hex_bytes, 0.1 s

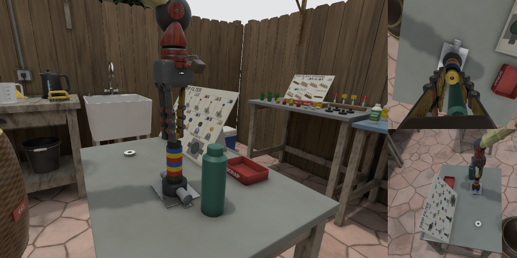R -48 156 520, 0 100 0, 66 0 76, 27. Base. Camera 338, 1 27 96, 100 -2 0

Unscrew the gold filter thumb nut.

8008008007FE7FE55DFFF800800800
